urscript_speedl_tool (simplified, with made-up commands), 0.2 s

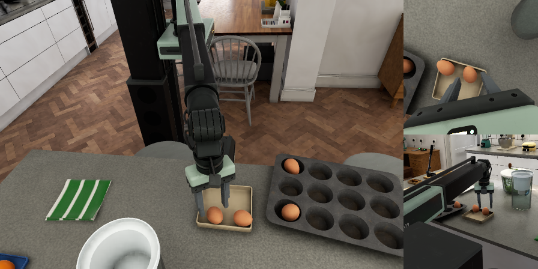R -10 591 393, 1 100 -10, -93 -2 -36, 56. Camera 1571, -4 65 76, 100 7 0

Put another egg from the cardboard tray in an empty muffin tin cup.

speedl(in_tool([-0.008, -0.001, 0.088, 0.00, 0.00, 0.00]), a=5)
rq_move(124)
